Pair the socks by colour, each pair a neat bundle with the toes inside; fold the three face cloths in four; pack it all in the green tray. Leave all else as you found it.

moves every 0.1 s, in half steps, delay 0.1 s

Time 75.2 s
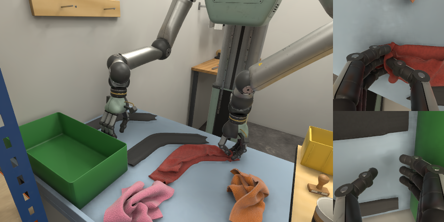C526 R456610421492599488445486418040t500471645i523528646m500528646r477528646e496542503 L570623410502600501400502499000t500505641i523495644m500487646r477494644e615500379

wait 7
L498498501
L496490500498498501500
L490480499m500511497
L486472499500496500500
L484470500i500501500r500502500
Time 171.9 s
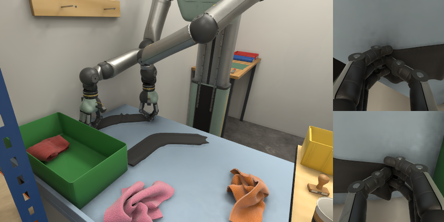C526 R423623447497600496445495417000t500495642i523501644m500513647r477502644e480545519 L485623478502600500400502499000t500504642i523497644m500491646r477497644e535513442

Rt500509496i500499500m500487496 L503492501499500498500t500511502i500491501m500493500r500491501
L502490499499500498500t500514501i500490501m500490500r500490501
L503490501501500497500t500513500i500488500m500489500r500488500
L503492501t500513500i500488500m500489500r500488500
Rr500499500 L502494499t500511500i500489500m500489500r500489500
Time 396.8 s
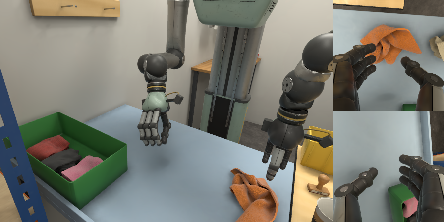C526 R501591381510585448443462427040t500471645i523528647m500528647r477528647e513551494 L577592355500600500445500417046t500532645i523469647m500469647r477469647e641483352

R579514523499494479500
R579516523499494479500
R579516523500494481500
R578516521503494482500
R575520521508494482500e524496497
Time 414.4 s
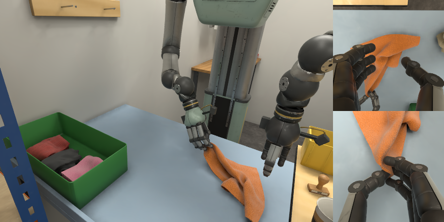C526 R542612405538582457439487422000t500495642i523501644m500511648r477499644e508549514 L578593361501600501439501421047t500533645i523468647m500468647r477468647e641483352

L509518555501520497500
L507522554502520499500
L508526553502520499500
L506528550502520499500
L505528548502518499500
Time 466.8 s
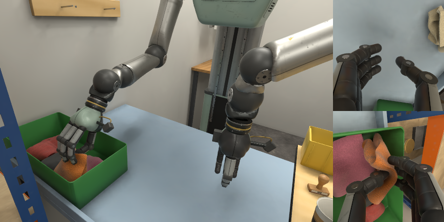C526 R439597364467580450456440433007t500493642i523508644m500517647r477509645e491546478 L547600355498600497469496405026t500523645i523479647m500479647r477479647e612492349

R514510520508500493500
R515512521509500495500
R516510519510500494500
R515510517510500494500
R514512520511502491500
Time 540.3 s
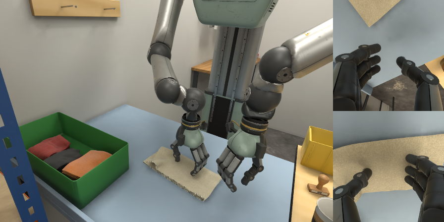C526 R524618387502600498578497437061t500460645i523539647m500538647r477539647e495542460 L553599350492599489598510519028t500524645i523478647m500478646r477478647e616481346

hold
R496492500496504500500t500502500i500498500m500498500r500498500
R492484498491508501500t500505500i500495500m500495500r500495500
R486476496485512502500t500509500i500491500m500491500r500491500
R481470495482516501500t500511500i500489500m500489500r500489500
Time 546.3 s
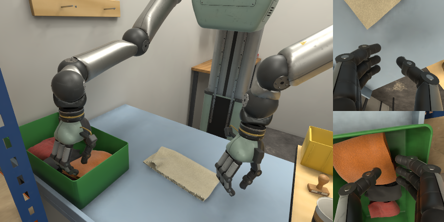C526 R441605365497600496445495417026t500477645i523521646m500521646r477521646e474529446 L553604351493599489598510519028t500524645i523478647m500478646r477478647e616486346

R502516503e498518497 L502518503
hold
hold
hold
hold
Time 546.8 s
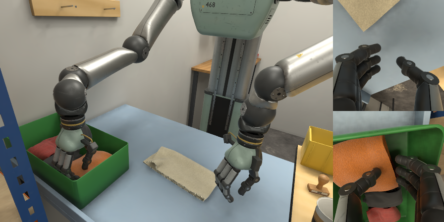C526 R441609365497600496445495417026t500477645i523521646m500521646r477521646e474534446 L553609351492599489598510519028t500524645i523478647m500478646r477478647e616491346

hold
R499492503e497488495 L498492501e496496500
R499476503e497472495 L499476503e496480500
R502460503e497458495 L501462502e497464499
R502454503e497452495 L501456502e497460499
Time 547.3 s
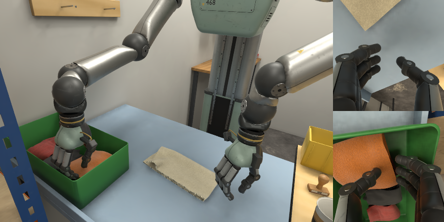C526 R441607365497600496445495417026t500477645i523521646m500521646r477521646e474532446 L553607351493599489598509519028t500524645i523478647m500478646r477478647e616489346

R502460503e497454495 L502460503e496462500
R502474503e497466495 L500474504e496476500
hold
hold
L500498500
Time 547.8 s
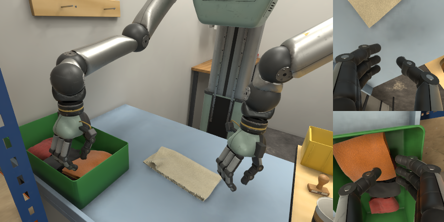C526 R441600365497600496445495417026t500477645i523521646m500521646r477521646e474524446 L553599351493599489598510519028t500524645i523478647m500478646r477478647e616481346

hold
hold
R506488506495500503500t500496500i500504500m500503500r500504500
R509478511490500506500t500493500i500507500m500507500r500507500
R516468519485500509500t500490500i500510500m500510500r500510500
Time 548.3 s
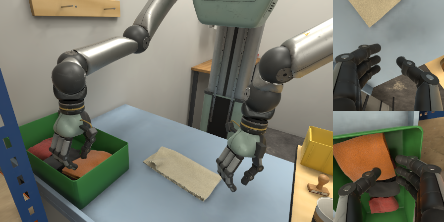C526 R441598365495600493445492417028t500476645i523522646m500522646r477523646e474525447 L553599351493599489598510519028t500524645i523478647m500478646r477478647e616481346

R519462521479500512500t500488500i500511500m500512500r500511500
R526466524478498513500t500487500i500512500m500512500r500512500
R530474524478494513500i500509500m500509500r500509500
R540486520484484512500
R546494519492476510500
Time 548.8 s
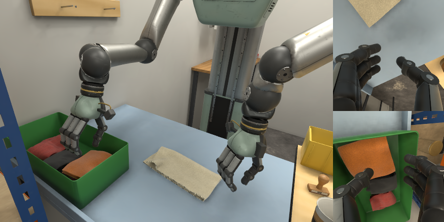C526 R447590370484595475450470419058t500462645i523537646m500537647r477537647e481538464 L553599351492599489598510519028t500524645i523478647m500478646r477478647e616481346

R556496516493472509500
R563496516493472509500
R571496514493472509500
R573496513493472509500
R573498513493472509500
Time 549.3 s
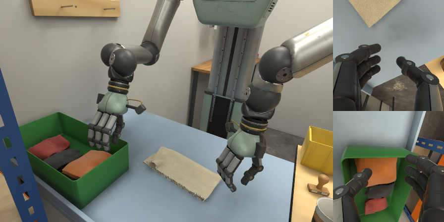C526 R463589373484592465475461411061t500460645i523538646m500538647r477539646e483543476 L553599351493599489598510519028t500524645i523478647m500478646r477478647e616481346

R568500513493472509500
R564500513496470509500
R559500516500472507500
R556504516504472507500
R551508516507472508500
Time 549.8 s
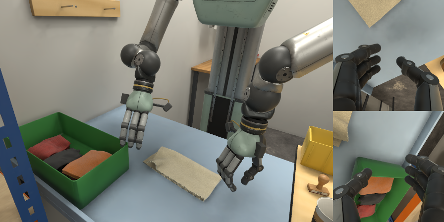C526 R481589376486590458502458409061t500460645i523538646m500538647r477539646e480544485 L553599351493599489598510519028t500524645i523478647m500478646r477478647e616481346

R550510514507472508500
R549514515507472508500e497498490
R547518516509472507500e496496489
R545522517509472507500e498496489
R547524516509472507500
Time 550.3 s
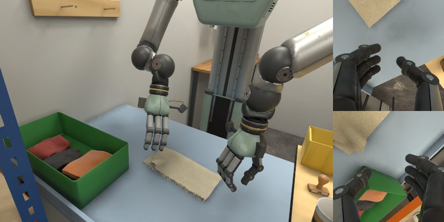C526 R493593380490591461526464410061t500460645i523538646m500538647r477539646e480544484 L553599351492599489598510519028t500524645i523478647m500478646r477478647e616481346

R545524517509472507500
R544524516509472507500
R546524515509472507500
R547524512512474505500
R547526512515476502500
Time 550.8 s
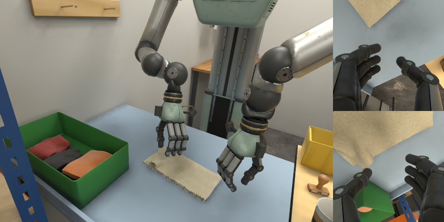C526 R507600384494594467554475419061t500460645i523538646m500538647r477539646e480543481 L553599351493599489598510519028t500524645i523478647m500478646r477478647e616481346

R547530512517476501500
R547532512520476502500
R544534511520476502500
R538536510519478500500
R526538508518482499500
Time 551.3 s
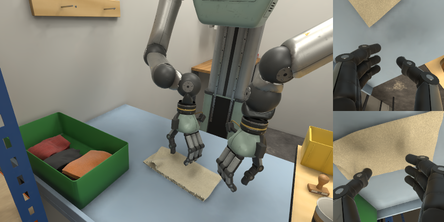C526 R520610387498599483571489431061t500460645i523538646m500539647r477539646e491545472 L553599351492599489598510519028t500524645i523478647m500478646r477478647e616481346

R517536506519486496500
R509530504517490497500
R505522504512494497500
R502512503508498498500
hold
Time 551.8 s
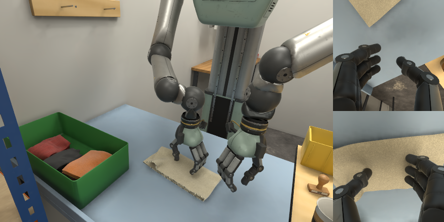C526 R523618388502600498578497437061t500460645i523538646m500539647r477539646e496542463 L553599350492599489598510519028t500524645i523478647m500478646r477478647e616481346

hold
hold
R499500503
R498502504498498501500
R498504504498496501500
R498506504500494500500
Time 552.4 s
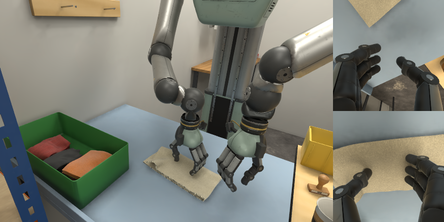C526 R523619388502600498578497437061t500460645i523538646m500539647r477539646e496542462 L553599351492599489598510519028t500524645i523478647m500478646r477478647e616481346

R498508504500494500500
R498508504499494498500
R498506504
R498502504500496500500
R499500503
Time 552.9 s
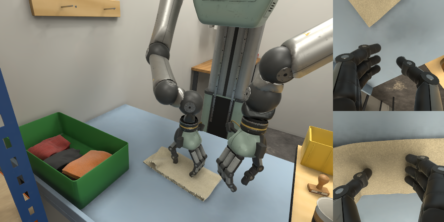C526 R523621388502600498581497441061t500460645i523538646m500539647r477539646e494542462 L553599351492599489598510519028t500524645i523478647m500478646r477478647e616481346

hold
hold
hold
R499502503
R499504503
R499506503
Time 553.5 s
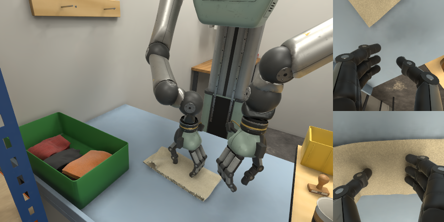C526 R523621388502600498582497442061t500460645i523538646m500539647r477539646e494541462 L553599351492599489598510519028t500524645i523478647m500478646r477478647e616481346

R499506503
R499504503
Rt500499500m500501500
R499504503
Rr500501500
Ri500501500
Ri500501500
Ri500502501
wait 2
Rt500501500i500499500m500499500r500499500
Rt500507500i500497500m500497500r500497500
Rt500512499i500494500m500494500r500494500
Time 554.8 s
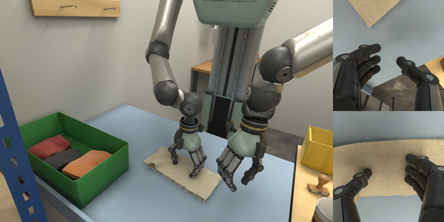C526 R523622388502600498582497442061t500460645i523538647m500538646r477538646e493541461 L553599351492599489598510519028t500524645i523478647m500478646r477478647e616481346

Rt500516498i500492499m500492499r500492499
R500506504t500517497i500491499m500491499r500491499
Ri500491499m500491499r500492499
Rt500508499m500493500r500493500
Rt500502501i500494500
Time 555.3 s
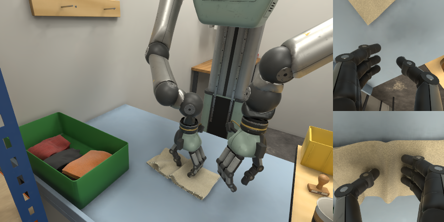C526 R523622388502600498582497442039t500474643i523531646m500531646r477531646e493541461 L553599351492599489598510519028t500524645i523478647m500478646r477478647e616481346

Ri500497500
Rt500496501i500499500m500500501r500500501
R499506505t500493502i500502501m500502501r500502501
Rt500492502i500503501m500503501r500503501
Rt500491502
Rt500491502i500503501m500504501r500504501
Rt500490502i500503501
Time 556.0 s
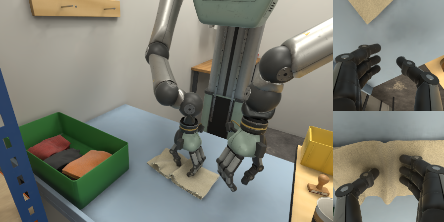C526 R523622388502600498582497442037t500473644i523528646m500528646r477528646e493541462 L553599351492599489598510519028t500524645i523478647m500478646r477478647e616481346

R499506505i500504501r500504501
R499504505t500493502i500501501m500501500r500501500
hold
Rt500502501i500497500m500497500r500497500
R499506505t500505499r500497500
Rt500512497i500494499m500494499r500494499
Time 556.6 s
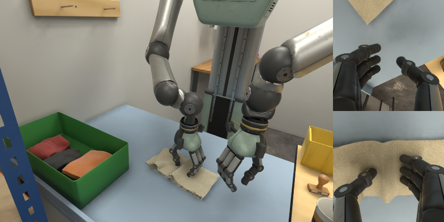C526 R523622388502600498582497443041t500469645i523528647m500528646r477528647e493541461 L554599351492599489598510519028t500524645i523478647m500478646r477478647e616481346

Rt500518495i500491498m500491498r500491498
Ri500491498m500491498r500491498
Rt500513496i500492498m500492498r500492498
Rt500509498i500493499m500493499r500493499
Ri500494499m500494499r500494499
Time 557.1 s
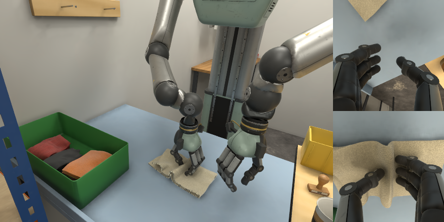C526 R523622388502600498582497442017t500485641i523520645m500520645r477520645e493541462 L553599351492599489598510519028t500524645i523478647m500478646r477478647e616481346

R499504505t500503500
R499506505t500500501i500498500m500496500r500498500
Rt500497502i500499501m500497501r500499501
Rt500496503i500500502m500498501r500500502
Rt500498502i500499501r500499501
Rt500498502m500498500
Rt500503500i500497499m500495499r500497499
R499506505t500504499i500496499m500494499r500496499
Rt500508497i500494498m500492498r500494498
Rt500509497i500494499m500491498r500494499
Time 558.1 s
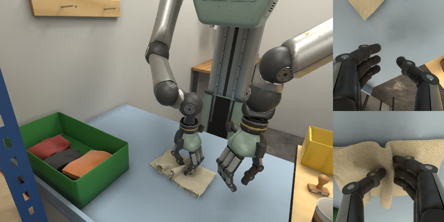C526 R523622388502600498582497442012t500487642i523515645m500517646r477515646e493541462 L554599351492599489598510519028t500524645i523478647m500478646r477478647e616481346

R499504505i500494499r500494499
Rt500507498m500492498r500495499
R497506506t500508498i500495499m500491498r500495499
Rt500508497
Ri500495499r500495499
Rt500508496m500490497r500495498
Ri500495498r500495498
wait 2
R497504506
hold
R499506505
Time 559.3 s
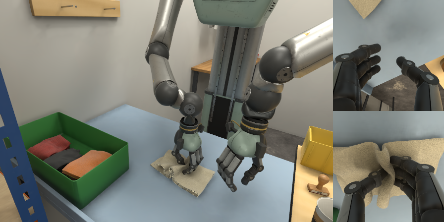C526 R523622388502600498582497442008t500491642i523511645m500516646r477510645e493541462 L554599351492599489598510519028t500524645i523478647m500478646r477478647e616481346

hold
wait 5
R496494505494502501500
R495482503488506503500
R493468500483508503500t500509497i500496499
R494456497479510503500
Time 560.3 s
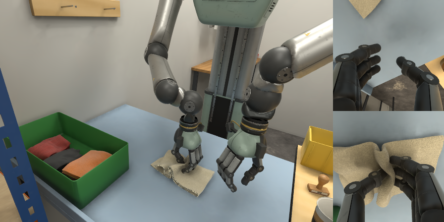C526 R523621388502600495581496442007t500490642i523510645m500515646r477509644e491542465 L554599350492599489598510519028t500524645i523478647m500478646r477478647e616481346

R492452498478516502500
R488452495478522499500t500509496i500496499m500490497r500497499
R486454492479524496500m500489497r500496499
R482456490481524495500i500496499
R482458490481524495500t500509496i500496499
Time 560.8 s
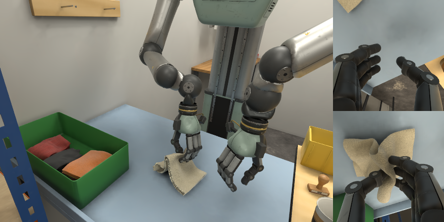C526 R519608385498597474570483430007t500491642i523509645m500516647r477508644e485544475 L554599351492599489598510519028t500524645i523478647m500478646r477478647e616481346

R479458489481526495500
R478460490481526495500t500510496i500496499m500489496r500497499
R478458490481526495500
R476458486483526494500
R473456486484526493500m500488496r500497499
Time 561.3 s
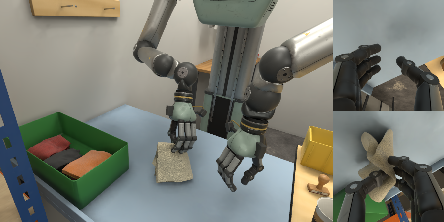C526 R514597381494591459551467420006t500492642i523507645m500515647r477507644e477542482 L553599351492599489598510519028t500524645i523478647m500478646r477478647e616481346

R469454486486528492500
R467454487486528492500
R464456486486528492500i500496499
R461456486486528492500
R459456485486528492500
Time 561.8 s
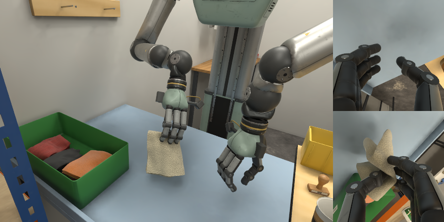C526 R506586377489586450529455416006t500492643i523507645m500515647r477507644e474541486 L553599351492599489598510519028t500524645i523478647m500478646r477478647e616481346

R457460486486526492500t500510495r500496499
R454462485485528490500
R455464487486528492500
R455468487489526493500
R452470486491522493500m500487496
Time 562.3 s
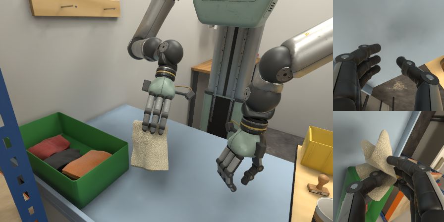C526 R494576372482580443503443418006t500492642i523506645m500515647r477506645e471540487 L553599351492599489598510519028t500524645i523478647m500478646r477478647e616481346

R451474487491520493500
R449472488491522493500
R447474489492522495500
R446476490492520495500
R442480492492520495500
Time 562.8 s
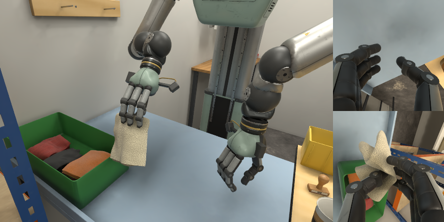C526 R481568368475577441482437425006t500492642i523506645m500515648r477506645e472540487 L553599351493599489598510519028t500524645i523478647m500478646r477478647e616481346

R443486494492520495500e487492494
R442490497494518497500
R442494500494516497500
R440500505496512498500
R434502511499510498500
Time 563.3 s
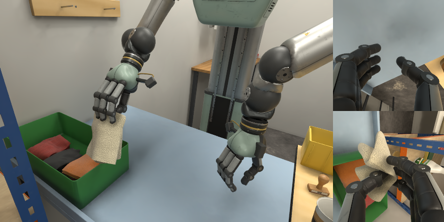C526 R465564366468575442467433433006t500492642i523506645m500515648r477506645e469539487 L553599351493599489598510519028t500524645i523478647m500478646r477478647e616481346

R435502513500508500500
R435504513500508500500
R442508509500506500500
R452510505499506498500
R463518501498506501500
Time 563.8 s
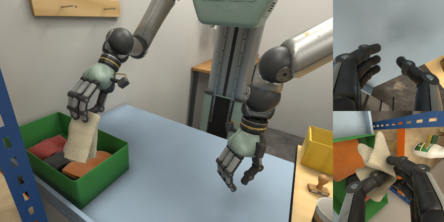C526 R446566369464574444461433437006t500492642i523505645m500515648r477506645e469539489 L553599351493599489598510519028t500524645i523478647m500478646r477478647e616481346

R473526497498504501500
R481538495
R487546494
R491544496
R495532499e490494494
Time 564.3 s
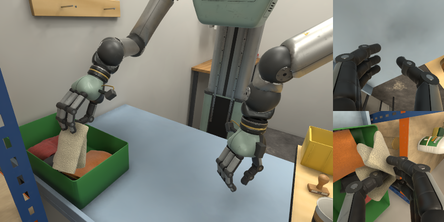C526 R439575367463574444459433438006t500492642i523505645m500515648r477506645e466537489 L553599351493599489598510519028t500524645i523478647m500478646r477478647e616481346

R498516501e494496494
R501504502e499498494
hold
hold
hold
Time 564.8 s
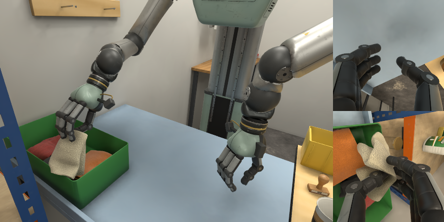C526 R438580367462574444459433438006t500492642i523505645m500515648r477506645e465536489 L553599351493599489598510519028t500524645i523478647m500478646r477478647e616481346

hold
hold
hold
hold
hold
R499502498
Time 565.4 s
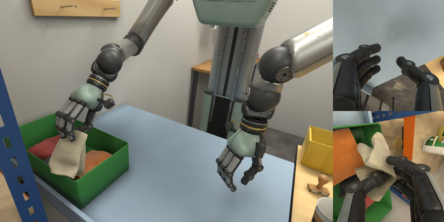C526 R438580367462574444459433438006t500492642i523505645m500515648r477506645e465536489 L553599351493599489598510519028t500524645i523478647m500478646r477478647e616481346

R496504493
R493506488498500501500
R489506486496500500500
R488508484496500500500
R488506484497500502500
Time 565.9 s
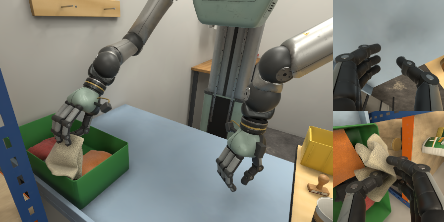C526 R435582363462573443459432439006t500492642i523505645m500515648r477506645e464536487 L553599351493599489598510519028t500524645i523478647m500478646r477478647e616481346

R489504481495500503500
R488504479
R489504481497500502500
R490502483
R492500486
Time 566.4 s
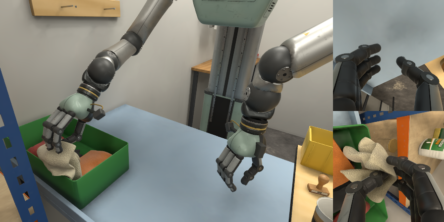C526 R432584358461570441461429441006t500492642i523505645m500515648r477506645e464535483 L553599351493599489598510519028t500524645i523478647m500478646r477478647e616481346

R495500491498502501500
R498498497
R500498500498500501500
hold
hold
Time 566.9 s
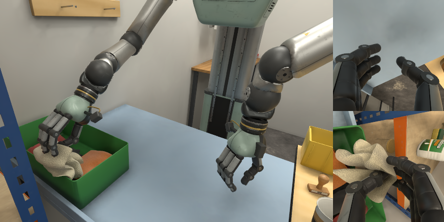C526 R431584356460570440461428442006t500492642i523506645m500515648r477506645e464534480 L553599351493599489598510519028t500524645i523478647m500478646r477478647e616481346

hold
R501498502
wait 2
R502488503
R504478507502500499500
R502468508
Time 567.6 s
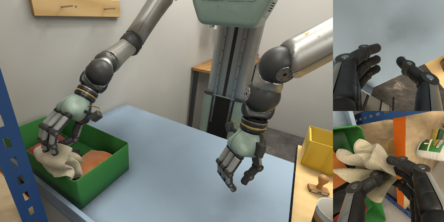C526 R431582356460570440461428442006t500492642i523506645m500515648r477506645e464534480 L553599351493599489598510519028t500524645i523478647m500478646r477478647e616481346

R502464508502502499500
R503460505503502498500
R501460502503500498500e497496488
R494460494
R489462486
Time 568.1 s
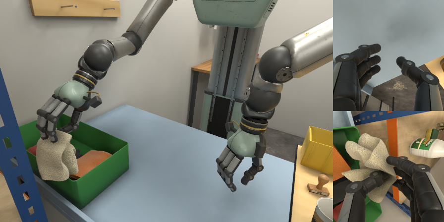C526 R431573357461572442460430440006t500492642i523506645m500515648r477506645e463534480 L553599351493599489598510519028t500524645i523478647m500478646r477478647e616481346

R486472476
R480480470
R476490463
R476500459
R480504466
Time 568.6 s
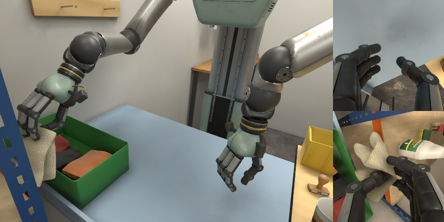C526 R426568348461572442460431440006t500492642i523506645m500515648r477506645e463531472 L553599351493599489598510519028t500524645i523478647m500478646r477478647e616481346

R485506479
R494512490502500499500
R499518498
R499530503502500499500
R500538504
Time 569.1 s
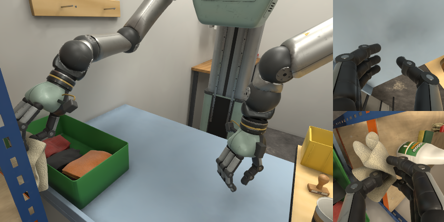C526 R423572343462573443460431439006t500492642i523506645m500515648r477506645e463529465 L553599351493599489598510519028t500524645i523478647m500478646r477478647e616481346

R501542502502500499500
R501544502
R501536502501502497500
R502528503
R502512503500500500500
